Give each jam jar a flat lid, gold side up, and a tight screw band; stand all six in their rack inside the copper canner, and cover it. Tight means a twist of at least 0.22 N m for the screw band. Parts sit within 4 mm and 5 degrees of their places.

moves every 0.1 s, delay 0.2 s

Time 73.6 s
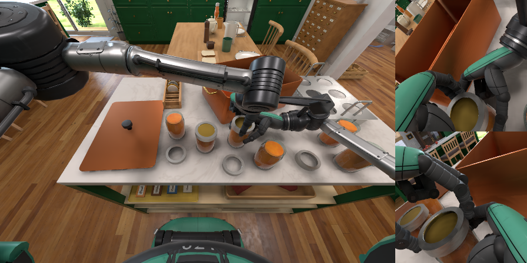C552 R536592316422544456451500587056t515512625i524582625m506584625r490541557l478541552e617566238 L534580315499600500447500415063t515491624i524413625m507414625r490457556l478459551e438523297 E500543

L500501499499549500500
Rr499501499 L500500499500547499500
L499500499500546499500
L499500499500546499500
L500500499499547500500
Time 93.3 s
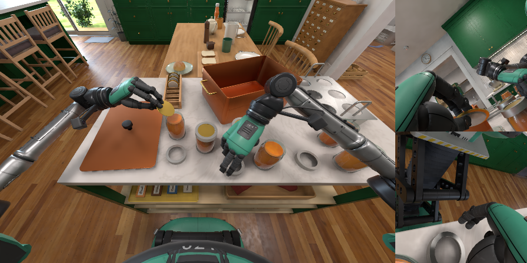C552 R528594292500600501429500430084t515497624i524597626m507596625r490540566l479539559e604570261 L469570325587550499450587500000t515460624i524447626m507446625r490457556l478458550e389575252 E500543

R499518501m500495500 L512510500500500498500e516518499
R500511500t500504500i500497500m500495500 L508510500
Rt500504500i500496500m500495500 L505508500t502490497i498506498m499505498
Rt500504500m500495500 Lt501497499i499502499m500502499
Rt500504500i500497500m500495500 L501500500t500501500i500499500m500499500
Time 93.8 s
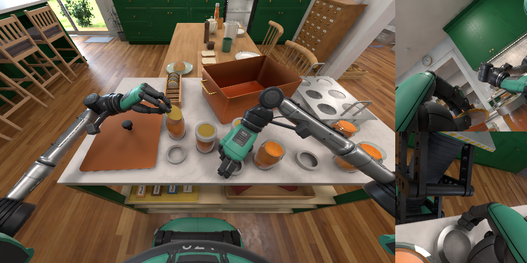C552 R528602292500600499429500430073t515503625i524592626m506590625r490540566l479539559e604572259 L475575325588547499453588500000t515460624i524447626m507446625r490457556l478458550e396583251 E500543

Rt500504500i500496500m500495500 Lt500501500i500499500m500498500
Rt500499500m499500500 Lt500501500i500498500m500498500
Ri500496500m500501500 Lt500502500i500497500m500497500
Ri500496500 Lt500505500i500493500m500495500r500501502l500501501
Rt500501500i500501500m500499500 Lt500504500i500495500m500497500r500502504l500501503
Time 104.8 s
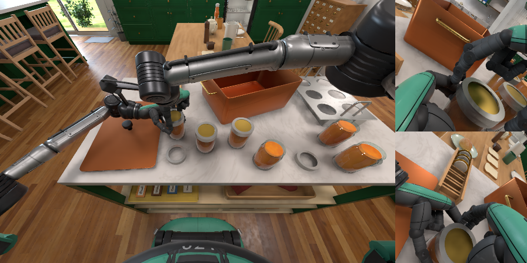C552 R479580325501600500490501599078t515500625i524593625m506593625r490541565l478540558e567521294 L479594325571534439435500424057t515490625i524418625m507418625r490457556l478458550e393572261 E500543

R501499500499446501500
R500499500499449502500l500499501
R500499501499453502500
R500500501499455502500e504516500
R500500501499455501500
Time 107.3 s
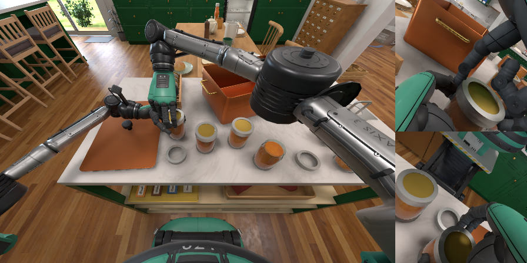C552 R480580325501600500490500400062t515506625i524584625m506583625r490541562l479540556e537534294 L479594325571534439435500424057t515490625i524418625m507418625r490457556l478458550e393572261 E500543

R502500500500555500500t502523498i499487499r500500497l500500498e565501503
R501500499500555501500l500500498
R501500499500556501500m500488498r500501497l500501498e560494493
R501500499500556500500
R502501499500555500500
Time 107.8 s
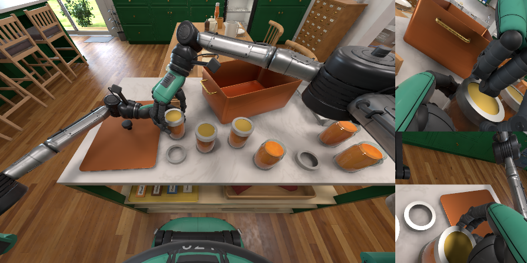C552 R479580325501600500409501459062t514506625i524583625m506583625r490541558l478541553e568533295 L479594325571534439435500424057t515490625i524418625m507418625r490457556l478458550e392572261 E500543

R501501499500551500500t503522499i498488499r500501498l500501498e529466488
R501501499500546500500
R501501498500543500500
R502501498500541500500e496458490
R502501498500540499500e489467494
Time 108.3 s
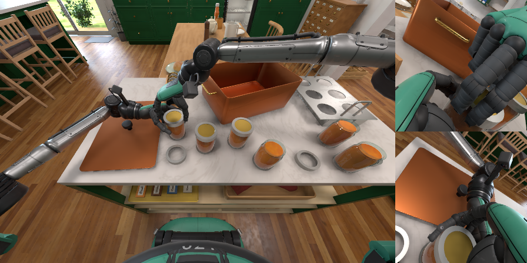C552 R479581325500600499406500535063t514506625i524584625m506583625r490542556l478542551e580518289 L479594325571534438435500424057t515490625i524418625m507418625r490457556l478458550e393572261 E500543

R501501498500542498500e488489501
R500501498500549498500
R500501499500554499500
R500501498500555499500
R500501498500555498500e452495506
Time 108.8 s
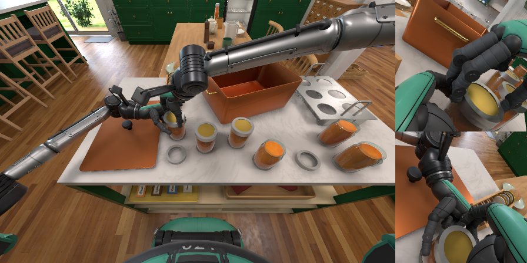C552 R479581325499600500470500596063t515506625i524584625m506584625r490542556l478542551e571509289 L479594324571534438435500424057t516490625i524419625m507418625r490457556l478458550e392572261 E500543

R500501499500555498500
R500501499500555498500t501521498i499487499r500501500e449502502 Lt502463491
R499501499500555499500e452516503
R498500499500555499500e460539507
R499500498499556499500e465548506
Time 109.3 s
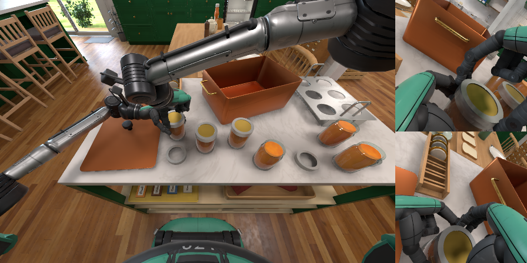C552 R480581326499600501555500584063t515506625i524584625m506584625r490543556l478542551e548511292 L479594325571534439435500424057t515490624i524419625m507418625r490457556l478458550e393572262 E500543

R501501498499546499500t507521499
R500500498499526499500t513521499i497488499
Rt517521499
R500500500
Rt518521499i496487499m499490498
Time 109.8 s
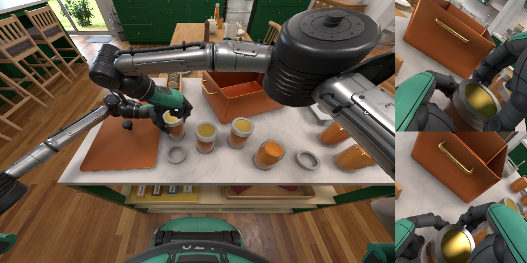C552 R480581325500600500593500538060t507507624i525583625m507582625r490543556l478542551e536524294 L479593325571534438434499425057t514490624i524419625m507418626r490457556l478458550e393572262 E500543

Rt510512500i498493499m499494499 Lt502479498i499510499m499510499
Rt500501500i500499500m500499500 L501500500t500498500i500501500m500501500
R499499501t498499500i500501500m501501500 Lt500501500i500499500m500499500
Rt498499500i500501500m501502500 Lt500501500i500498500m500498500
Rt500499500i500502500m500502500 Lt500501500i500498500m500498500
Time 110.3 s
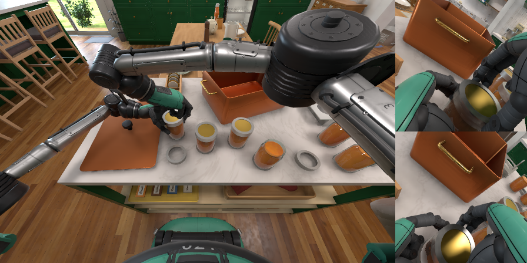C552 R480581325500600500593500537064t507505624i525585625m507584626r490543556l478542551e536524293 L479594325571534438434499425061t514493624i524418625m507416626r490457556l478458550e393572262 E500543

Rt500498500i500502500m500502500 Lt500501500i500497500m500497500
Rt503493500i499509500m500510500r500499502l500499501 Lt500507500i500493500m500493500r500501502l500501501
Rt505495500i498509500m500510499r500498506l501498505 Lt501508500i500490500m500490500r500502506l500502505
Rt506498500i499505500m500507499r500499505l500499504 Lt501506500i499493500m500494499r500501504l500501504
Rt505500500i499500500m500501500r500499503l500499503 L500500500t501502500r500503504l501501506
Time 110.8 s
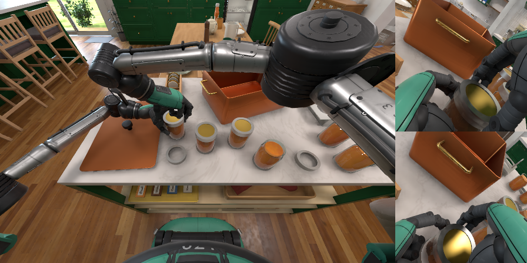C552 R479581325500600500593500537080t511500624i524595625m507594625r490541560l478540554e536524293 L479594325571534439435500424078t514500624i524408626m507407626r490459559l478460554e393572262 E500543

Rr500500502l501498503 Lt500499501r500502504
Rm500498500l501498503 Lt500499500m499500500l501501504
R501494501500499500500i500499500r500500502 Ll500500502
R501479503500496500500r500500502 Lr500500502
R500466508501490500500l500501501e506477497
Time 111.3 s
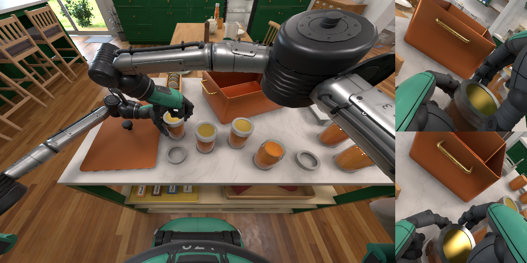C552 R480580325500600500593500537078t514500624i524594625m507593625r490541563l479538558e536523293 L479594325571534439435500424078t515500624i523407626m506406625r490461564l479461559e393572261 E500543

R500462516500479500500r500500502 Lr500499501
R500465523500470500500t501500500l500501501 L496498502r500499501
R500469526500466501500l500500501 L488494510
R500473526500466501500r500499501 L481487517
R500475526500467501500e525486498 L479478519
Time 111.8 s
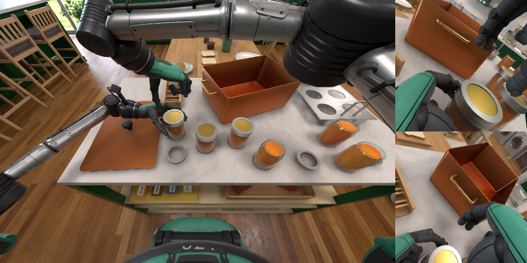C552 R480562335500600500567500574078t515500624i524593625m507593625r490541565l479539559e543513292 L476592328571534439435500424079t515500624i523407626m506406625r490460566l479461559e393571262 E500543

R500477523501470500500 L482470515
R500481518501476500500 L492463506
R500487512501483501500 L501462498
R501493506500492501500 L505468495
L504478496
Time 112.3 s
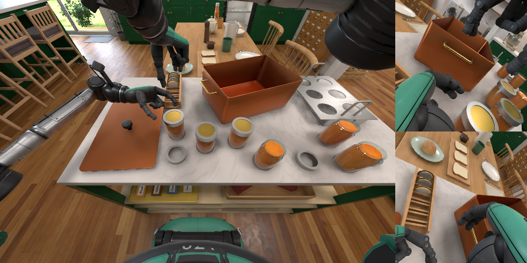C552 R480552345500600500530500595078t515500624i524593625m507593625r490540566l478539559e553508292 L471575332571534439435500424079t515500624i523407626m506406625r490460566l479461559e391566265 E500543

R500500500500500500500 L502489497
L501496499
hold
hold
B500497500
B500487500
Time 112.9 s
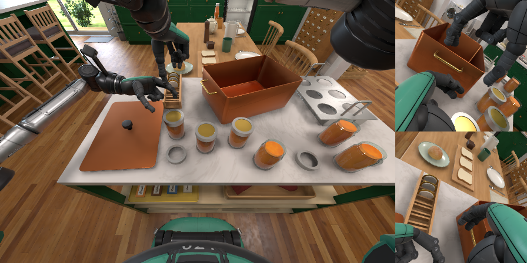C552 R480552345500600500529500596078t515500624i524593625m507593625r490540566l478539559e553508292 L472571331571534439435500424079t515500624i523407626m506406625r490460566l479461559e390564265 E500543

B500472500
R505499500 B500459501
B500453501
B500455500
B500465500
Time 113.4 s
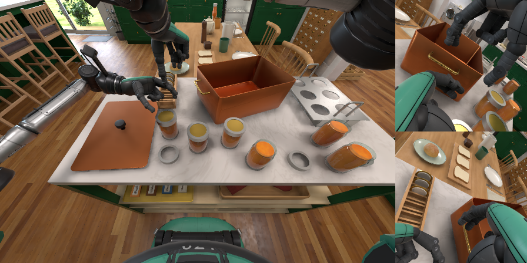C552 R480552345500600500529500596078t515500624i524593625m507593625r490540566l478539559e553508292 L472571331571534439435500424079t515500624i523407626m506406625r490460566l479461559e390564265 E500543

B500481500
hold
hold
hold
hold
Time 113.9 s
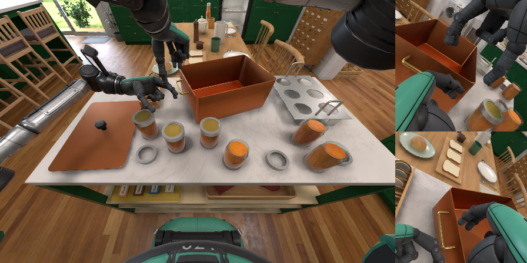C552 R480552345500600500529500596078t515500624i524593625m507593625r490540566l478539559e553508292 L472571331571534439435500424079t515500624i523407626m506406625r490460566l479461559e390564265 E500543

hold
hold
hold
R514503496500492500500 L493501511502496506500t500498500i500501500m500501500
R533506492500483500500 L489502523504492514500t500492500i500506500m500507500
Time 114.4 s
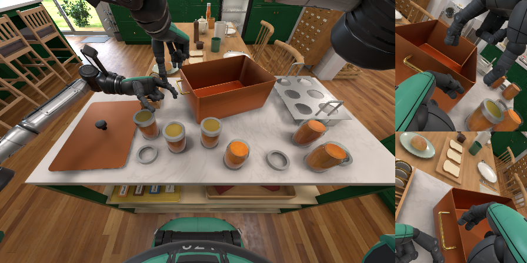C552 R480552345500600500529500596078t515500624i524593625m507593625r490540566l478539559e553508292 L472571331571534439435500424079t515500624i523407626m506406625r490460566l479461559e390564265 E500543

R551509488500475501500 L487501533506490519500t500487500i500511500m500512500
R559510486500470501500e581514482 L486502537508488522500t500487500i500511500m500512500
R562511485499468500500e582516471 L484503538508487523500t500488500i500511500m500512500
R562511484499467500500 L482503538508487523500t500490500i500512500m500512500
R561512484499467500500 L482504539508487523500t500491500i500512500m500512500
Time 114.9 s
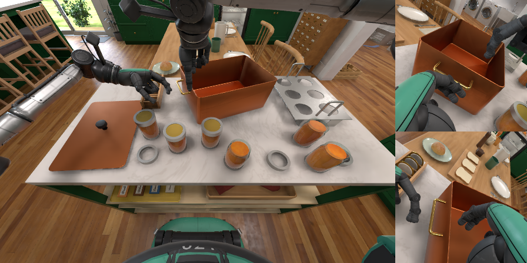C552 R501556340500600501492499600078t515500624i524593625m507593625r490540566l479539559e588514284 L465574346567559454449491414053t515487624i523418626m506419625r490460566l479461559e391556271 E500543

R562512485500467500500 L484504540508487523500t500491500i500513500m500512500
R563512485499467500500 L485504539508487523500t500491500i500506500m500505500
R563512485499467500500 L485505539508487524500t500492500i500506500m500505500
R562511486499467501500 L484505539509487524500t500498499i500504499m500503499
R562511486499468501500 L484506540509487523500t501488496i499510497m500509497r500500498l500500498
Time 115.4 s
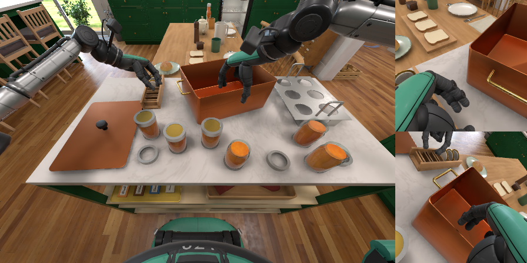C552 R533562331501600500438500578078t515500624i524593625m507593625r490540566l479539559e617527259 L456577367545586477474487404023t515472624i523435626m506435625r490460566l479461559e397548280 E500543

R563511486499468500500 L485506540508487523500t501500500i500501500m501500500r499500500l501500500e523485519
R563511486499467500500e509504476 L487506538507488522500t501491498i500504499m500503499r500500499l500500499e526485519
R563511486499466501500 L489505532507490519500t499505502i501496501m500497501r500500501l500500501
R562511486499467501500 L491504524506492515500t500499500i500501500m500502500
R560511486499468500500 L495502513504495509500t499505502i500497501m500498501
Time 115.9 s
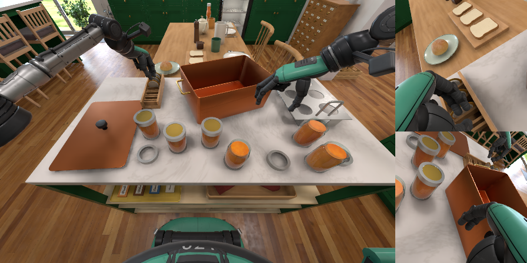C552 R568569322500600501403500525078t515500624i524593625m507593625r490540566l479539559e624531243 L446580390508600497501496400009t516464623i523441624m506440624r490460565l479461559e409540289 E500543

R556510487499470500500 L498500505i500498501
R546508489499475500500 Lm500498501
R534506492499482499500
R519503496499490499500
hold
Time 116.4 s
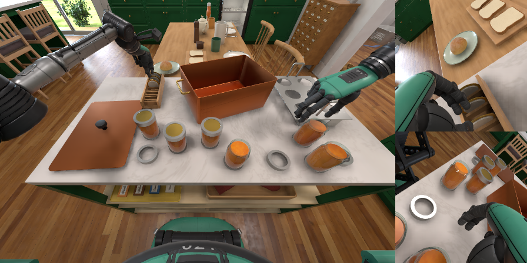C552 R594574316499600501402499479078t515500624i524593625m507593625r490540566l479539559e624533243 L445581393500600500505500400016t515469625i524438626m506438625r490460566l478461559e412540291 E500543

hold
hold
R502509500500499499500 L500510500496499500500
R504519500t500504500i500497500m500497500 L500520500493498500500t500496500i500504500m500503500
R504523501t500506500i500495500m500495500 L501524500t500494500i500506500m500505500
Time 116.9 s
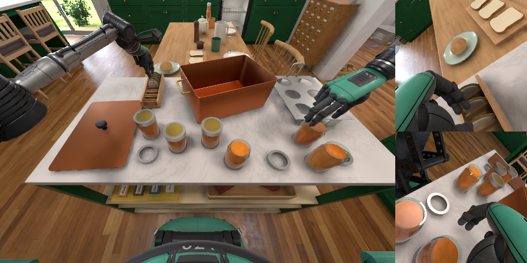C552 R596574315500600500403500475078t515500624i524593625m507593625r490540566l479539559e624533244 L445581393500600500505500400017t515469625i524438626m506438625r490460566l478461559e414540291 E500543

R502520501t500506500i500495500m500495500 L500520499498500500500t500494500i500506500m500505500
R500512500t500506500i500495500m500495500 L499512499t500495500i500506500m500505500
Rt500505500i500495500m500495500 Lt500495500i500506500m500505500
Rt500505500i500495500m500495500 Lt500495500m500506500
R500499499t500505500i500495500m500495500 Lt501494498i499505498m500503498
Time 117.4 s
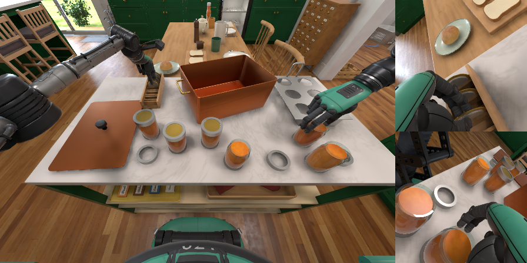C552 R597583316500600500403500475062t515509624i524586625m507586625r490540566l479539559e624535244 L445591393500600493507493400003t515462625i524445626m506445626r490460566l478461559e416543292 E500543

Rt499500500i500495500m500495500 Lt502482492i497510495m499507495r500500498l501500498
Rt500501500i500499500m500499500 Lt503472486i496514493m499512492r500500497
Rt501513499i499495499m500495499r500500498l500501499 Lt504470485i496516493m499513493l501500497
Rt502526497i499490499m499490498r500500497l501500497 Li496516493r500500497
Rt502534493i499485498m499485496l501501497 Lr500500497l500500498
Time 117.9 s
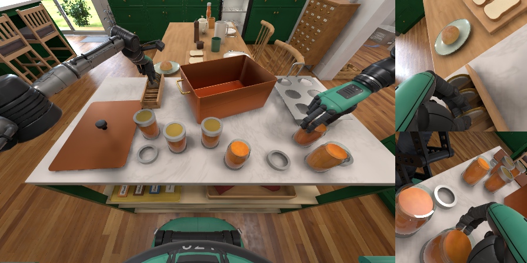C552 R597583316500600500403500475058t515509624i524582625m507583625r490540566l478539559e624535243 L445591393500600493507493400000t515460624i524447626m507446625r490460564l479461557e416543292 E500543

Rt502532494m500485497r500500497 Lm497513493r500500497l500500498
Rt502533493i499483498m500483497r500500497l501500498 Li498517492r500500497l500500498
Rl500500498
Ri498483498r500500497l500500498 Lr500499497l500499498
Rm500484496l500500498
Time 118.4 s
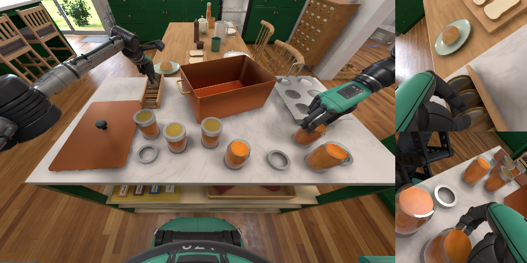C552 R597583316501600500403501475054t515512624i524581625m506581625r491540561l479540555e624535244 L445591393500600493507493400000t515460624i520447626m508446625r490460559l479461554e416543292 E500543

Rr499500497l500501498
Lt503472486m497513493r500499499l500499499
hold
Rt503534492r500501499l500501498
R500494499 L500491500i500518492r499499499l500499499
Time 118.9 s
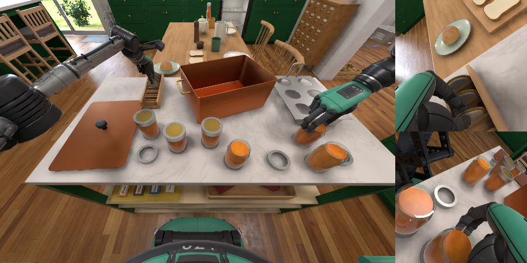C552 R597583316500600500403500475054t515512624i524581625m506581625r490540558l478541552e624535243 L445591393500600493507493400000t514459624i519446626m504446625r490459557l478459552e416543292 E500543

R500485499 L499476501
R499482499500500500500r500502499 L504464494502503498500i498516493m502512494r499499499
R499487499 L511460479504508496500t502471486i494511495e471490486
L517465464507513493500
L523473453509517491500i498516493m502513493r500499500
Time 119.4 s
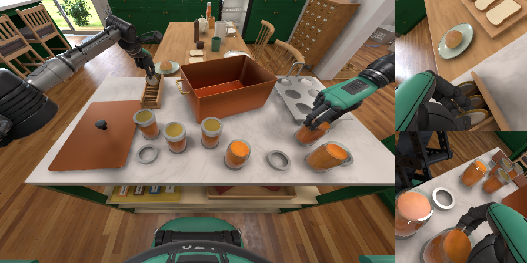C552 R597579315500600500403500475054t515512624i524581625m506582625r490542556l478541551e624534243 L446581391502600495504495400000t514460624i523447626m503446625r490458556l478458551e411539290 E500543

L527481447510520489500
R500498500 L528483445511521489500
L528484445510521489500i493511495m498516491e465505464
L528484445510521489500e470502465
L528484445510521489500e475501467
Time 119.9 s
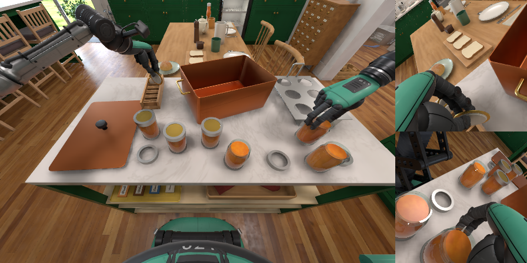C552 R597579315500600500403500475054t515512624i524581625m506582625r490542556l478541551e624534244 L459568367518598510473515405000t514460624i528450625m508444626r490457556l478458551e389543273 E500543

L528484446510521489500
L529486447510521488500t506473487i496513494
L531489447511522488500
L533492448511522488500m495517490
L535496450511522488500
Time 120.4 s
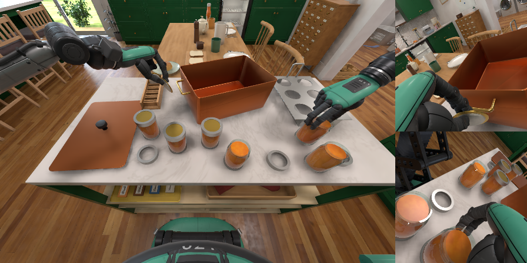C552 R597579316500600500403500475054t515512624i524581625m506582625r490542556l478541551e624534244 L474560340541589518447539425000t513459623i523448625m510445626r490457556l478458551e378544258 E500543

L538501452511522488500t507472487
L540506454512523488500
L542509457512522488500
L543514460511521489500e516538510
L544516463510521489500t508472486e523546512
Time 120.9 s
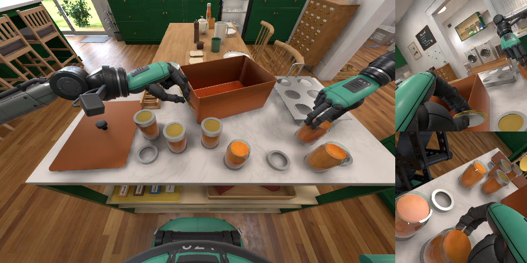C552 R597579316500600500403500475054t515512624i524581625m506582625r490542556l478541551e624534244 L494560315564575514434564461000t512459624i522448625m507445625r490457556l478458551e378551254 E500543

L542517467510520490500
L536516472509516491500
L528514478507513493500
L519508485505509495500
L508503493t509473487
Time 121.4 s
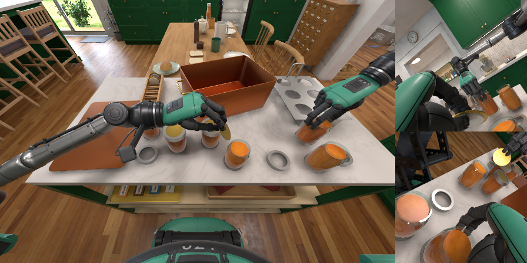C552 R597579316501600500403500475054t515512624i524581625m506582625r490542556l478541551e624534244 L515567297579561502439579494000t513459623i522448625m507445625r490457556l478458551e392574258 E500543

hold
hold
hold
L506504500500500499500t508477490i498512495m498514492
L512508499500500497500t508480492i499511496m498513493
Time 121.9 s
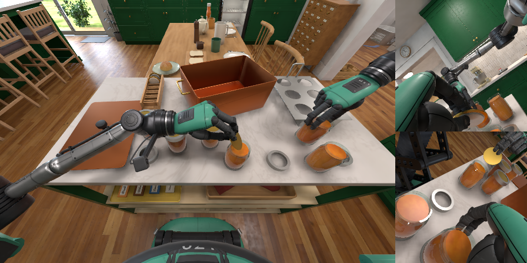C552 R597579316501600500403500475054t515512624i524581625m506582625r490542556l478541551e624534244 L519569294581559499441581501000t514459624i523447626m507445625r490457556l478458551e394577258 E500543

Rt502533493 L515511499500500497500t507482493i499510496
L514510499500500497500t506483493i498509496m496512493
L510510500t506484494i498508497m497510494
L506508499500500499500t504488496i498506498m499507496e505506499
Lt501496499i499503499m501502499e501502500
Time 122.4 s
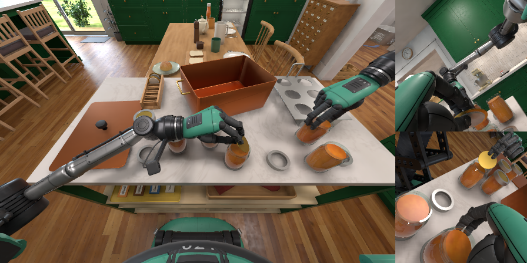C552 R597579316500600500403500475054t515512625i524581625m506581625r490542556l478541551e624534244 L525573294583555499445583500000t515460624i524446626m506446625r490457556l478458551e400583258 E500543

Lt499500500i500501500m501499501
L500499500t499501500i500500499m501498501
Lt499501499i500499499m501498500
Lt499502499i500498499m501497499
Lt500505500i500493500m500495500r500501501l500501501
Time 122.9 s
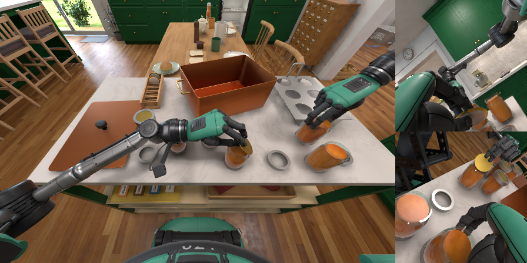C552 R597578315500600500403500475054t515512625i524581625m506581625r490542556l478541551e624534244 L526575294583555499445583500003t515463624i525445626m508444625r490457556l478458551e401583258 E500543

Li499495500m499496500r500500503l500500503
L497501499t500502500r500501504l500501504
L493503499r500501503l501502506
L491504499m499500500r500503504
L492503500r500502504l501501502
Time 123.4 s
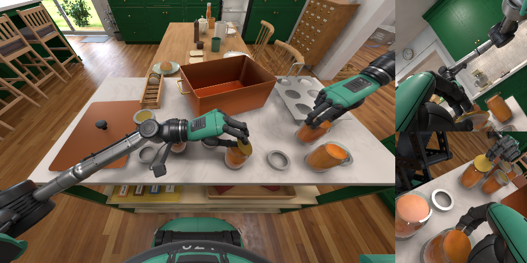C552 R597578315500600500403500475054t515512625i524581625m506581625r490542556l478541551e624534244 L525575294583555499445583500012t515467624i524440625m507440625r490458560l478459555e400583257 E500543

L494502500r500502503l500500502
L495502500r500500502
L495502500r500500502
L495502499
L496503499l501501501
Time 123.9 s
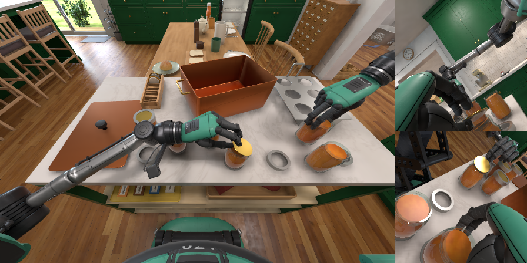C552 R597578315500600500403500475054t515512625i524581625m506581625r490542556l478541551e624534244 L522577294583555499445583501012t515466624i524440625m506440625r490460564l478460559e398584254 E500543

L496503500r500499501
L496503500
L495502500
L493500499t500507500i500494500m500494500e495497496
L490498499t500509500i500492500m500492500e492495495
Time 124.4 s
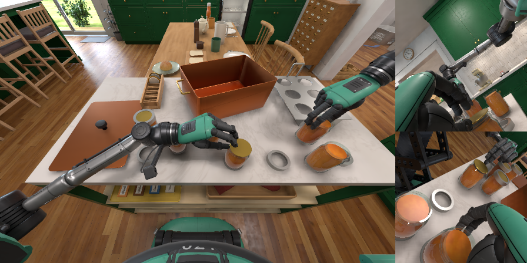C552 R597578315500600500403500475054t515512625i524581625m506581625r490542556l478541551e624534244 L519578294583555499445583501012t515466624i524440625m506440625r490460566l479461560e398584252 E500543

L490497499e493496495
Le496499497
hold
hold
hold
